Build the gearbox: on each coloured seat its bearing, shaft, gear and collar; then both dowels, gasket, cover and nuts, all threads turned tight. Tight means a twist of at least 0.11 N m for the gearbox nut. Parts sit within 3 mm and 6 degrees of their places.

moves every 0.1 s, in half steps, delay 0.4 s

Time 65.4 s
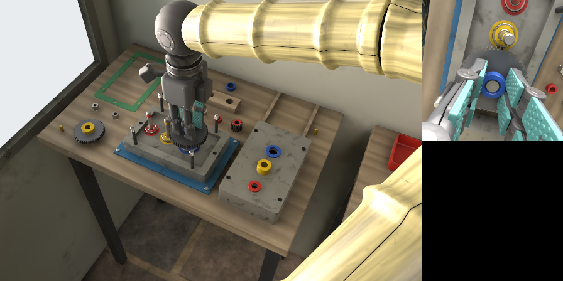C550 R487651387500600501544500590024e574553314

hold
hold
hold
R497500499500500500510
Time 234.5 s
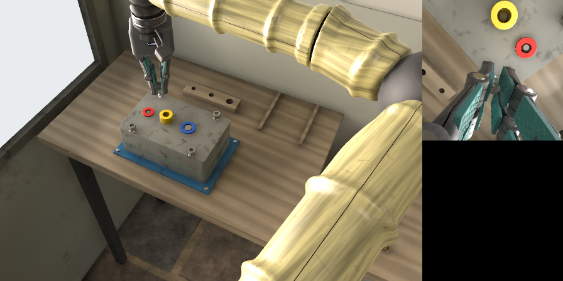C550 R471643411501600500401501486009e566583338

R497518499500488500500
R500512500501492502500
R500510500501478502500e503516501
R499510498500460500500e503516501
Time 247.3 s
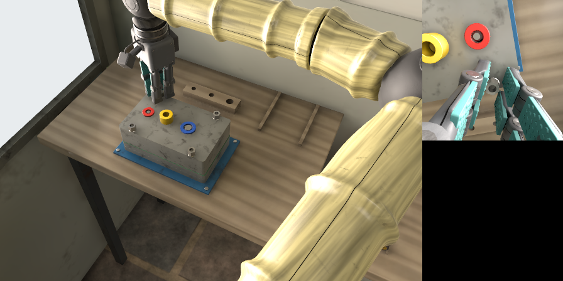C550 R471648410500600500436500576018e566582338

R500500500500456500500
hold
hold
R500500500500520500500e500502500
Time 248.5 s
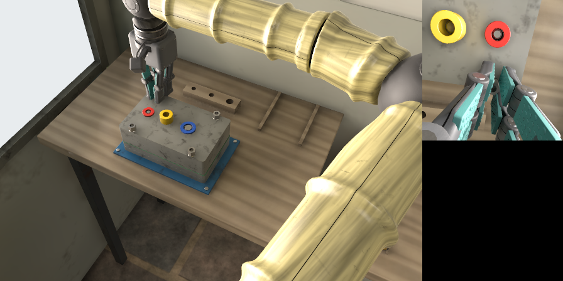C550 R471649410500600500423500564009e566584338

R500498500500604500500
R500498500502604499500e495482498
R500498500502606499500
R500498500500606500500e495482498
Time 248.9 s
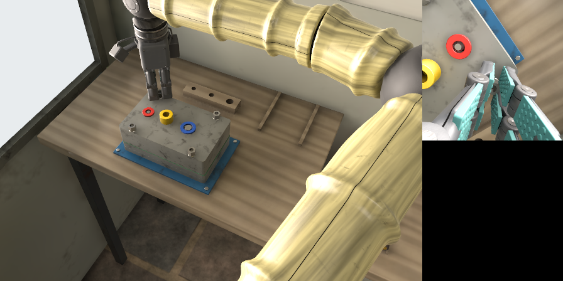C550 R471649410500600500490500600009e565580338

R500498500500606500500e492482501
R500498500502606499500e493478498
R500498500502604499500e491478499
R500498500500604500500
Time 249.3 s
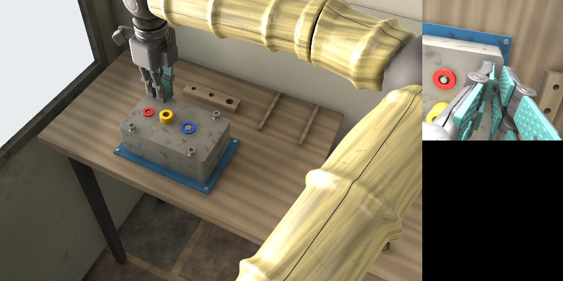C550 R471649410500600500563500578009e565576337

R500498500500604500500e490474497
R500498500501606497500e490476497
R500498500501606497500
R500498500502606499500e489472498
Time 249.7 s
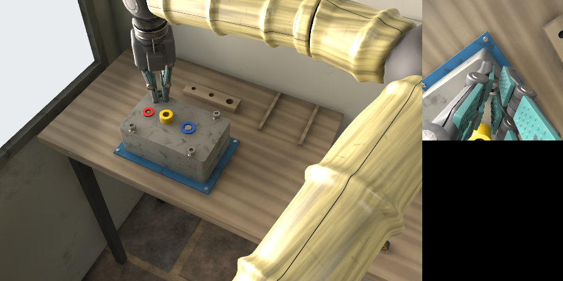C550 R471649410500600500599500511009e563571337

R500498500502604499500
R500498500500604500500e486470496
R500498500502604499500e488474496
R500498500502606499500e486472496
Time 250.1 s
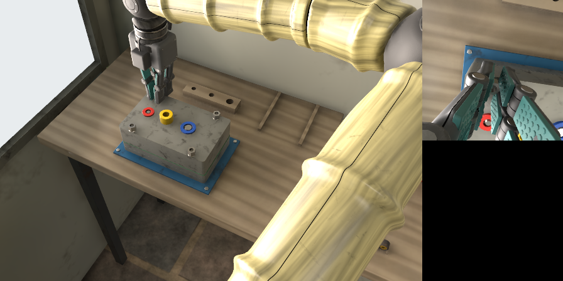C550 R471649410500600500578500437009e561566336

R500498500500596500500
R500498500500558500500e489482498
hold
hold
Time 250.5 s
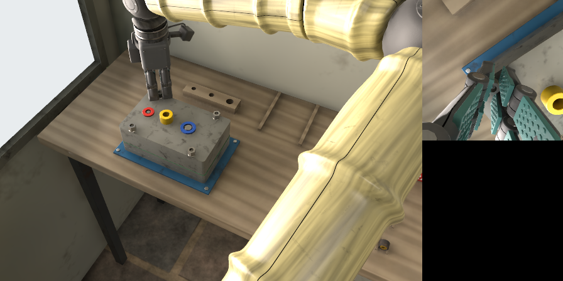C550 R471649410500600500512500401009e559560335

hold
R500498500499500498510
R500498500499500498509
hold
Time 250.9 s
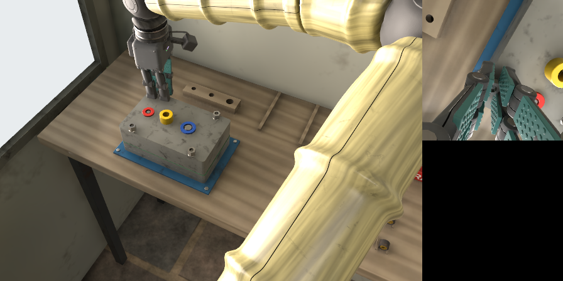C550 R471649410500600500476500403009e557556335

hold
R500500500500490500500
R497500499500452500500e511518502
R497500499500414500500
R500500500500396500500e516534505
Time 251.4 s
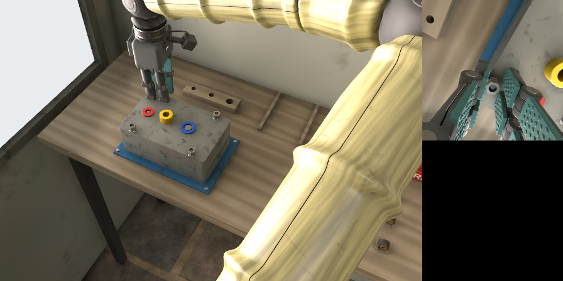C550 R471649410501600500476500403018e556556335

R500500500498394501500
R500500500498394501500e514532504
R498500501500394500500
R499500498500394500500e510530505
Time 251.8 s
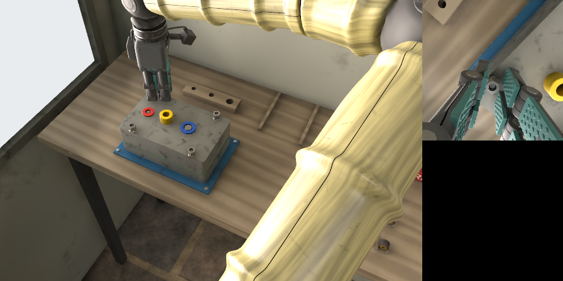C550 R471649410501600500510500400018e558558335

R497500499498392501500
R500500500498392501500e510530505
R500500500500394500500
R500500500500394500500e508524504
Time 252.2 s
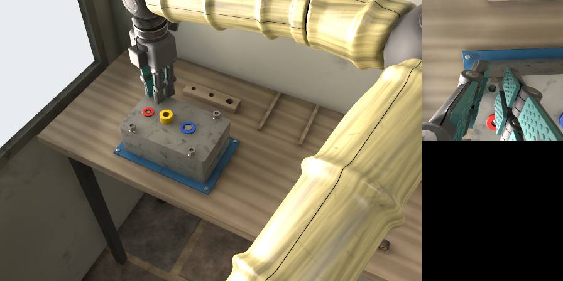C550 R471649410500600501583500445018e562566336

R497500499500394500500e508526504
R498500501500394500500e506526504
R500500500500394500500
R500500500500394500500e505520502
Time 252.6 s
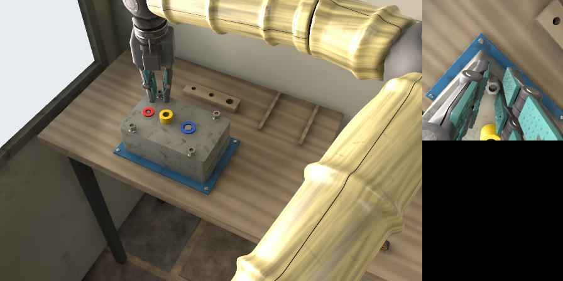C550 R471649410500600500599500511018e563570337

R498498501500394500500e502522506
R498500501497396499500e502522506
R499500498499398498500
R499500498500398500500e504516501
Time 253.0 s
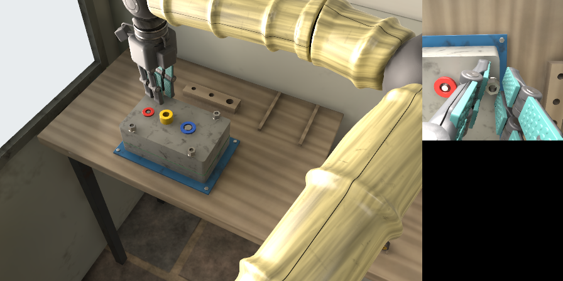C550 R471649410500600500562500579018e565575337

R500498500500398500500e503520503
R500502500498398501500
R498500501498398501500e504514501
R499498498500398500500e501520504
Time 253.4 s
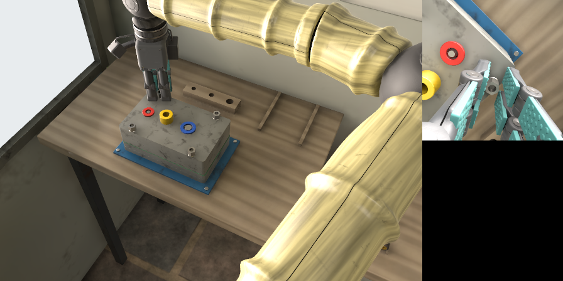C550 R471649410500600500489500599018e565579338

R500500500500398500500
R500500500500398500500e504516501
R498500501500400500500
R500500500500412500482e501512502
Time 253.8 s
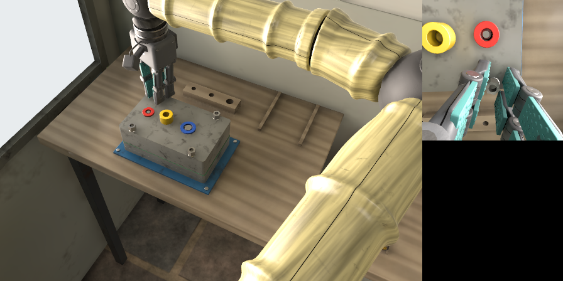C550 R471649410500600500424500565018e566583338

R500500500500448500500
hold
hold
R500500500500512500500
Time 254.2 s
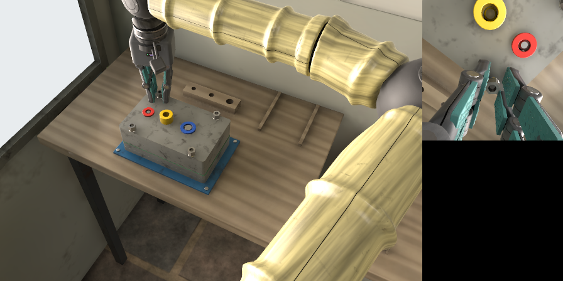C550 R471649410500600500400500495018e567586339

R500500500500552500500e498496501
R500500500500588500500e496492501
R498500501500602500500e499488498
R498498501500604500500e497486499
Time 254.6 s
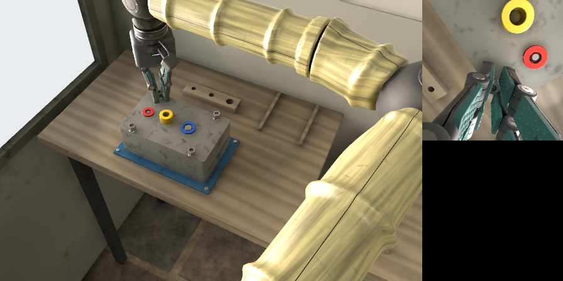C550 R471649410500600501404500472009e567587339

R500498500500606500500
R500498500500606500500e496484499
R500498500502604499500
R500498500502604499500e496486499
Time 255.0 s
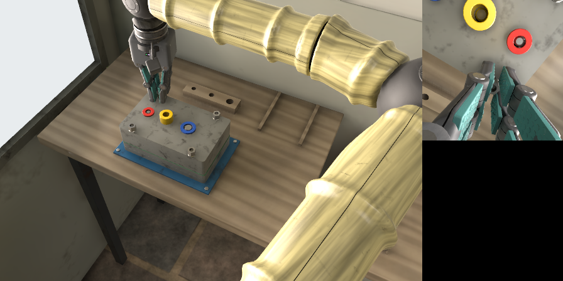C550 R471649410500600500406500535009e566584338

R498498501502604499500
R498498501500604500500e494484500
R498498501500604500500
R500498500500606500500e495480498
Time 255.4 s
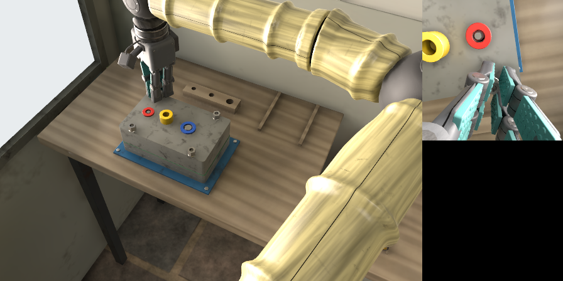C550 R471649410500600500449500586009e566581338

R500498500502604499500e495480498
R500498500502604499500e495482498
R498498501500606500500e493480498
R498498501500606500500e493478498
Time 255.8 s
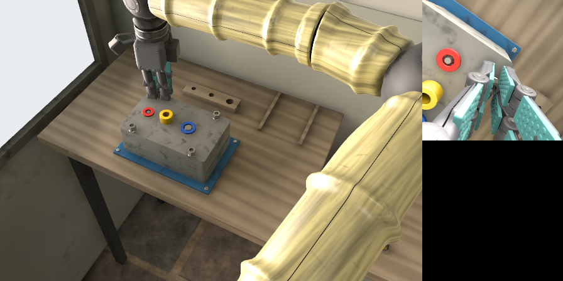C550 R471649410500600500525500597009e565578337

R498498501500604500500e493478498
R500498500502604499500e492476496
R500498500502604499500e490476497
R500498500500606500500e490474497
